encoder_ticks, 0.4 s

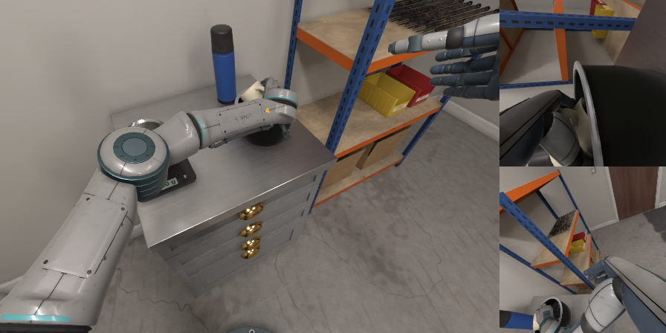R joints 142 77 90 128 50 114 -73, 454 -223 417, 69 54 -48, 41 -84 -36, 93, tips 15 -10 122, 21 103 119, 4 105 123, -13 105 119, -28 101 98. L joints 95 0 71 53 -125 -65 47, 772 -13 110, 53 58 -62, -80 59 -13, 71, tips 15 -5 123, 21 -92 122, 4 -90 123, -13 -89 119, -28 -87 105. Torso joints 780. Camera 127 2 571, 64 2 -77, 3 -100 0
3669,2923,3075,3507,2611,3341,1213,93,15,-10,122,21,103,119,4,105,123,-13,105,119,-28,101,98,3130,2050,2854,2653,629,1304,2585,71,15,-5,123,21,-92,122,4,-90,123,-13,-89,119,-28,-87,105,780

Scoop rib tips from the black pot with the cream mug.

3668,2923,3074,3506,2611,3340,1213,93,15,-10,122,21,103,119,4,105,123,-13,105,119,-28,101,98,3091,2057,2894,2639,647,1347,2587,56,17,-51,109,21,-71,123,5,-74,122,-13,-83,120,-28,-87,105,780
